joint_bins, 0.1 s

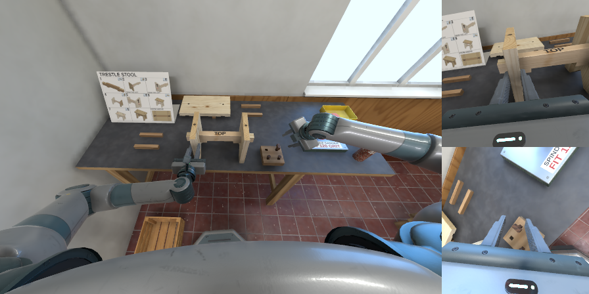R joints 56 68 -75 125 43 -72 -48, 565 -375 122, 47 -5 -88, -83 -36 -42, 50. L joints 37 34 -87 129 147 88 84, 555 90 124, 94 -9 -32, -9 -100 0, 26. Torso joints 836. Base. Head -4 54. Camera 128 -6 701, 58 -4 -81, -7 -100 0

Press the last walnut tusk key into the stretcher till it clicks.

133 124 129 118 146 122 132 99 128 128 128 128 128 128 128 31 128 128 128 128 128 128
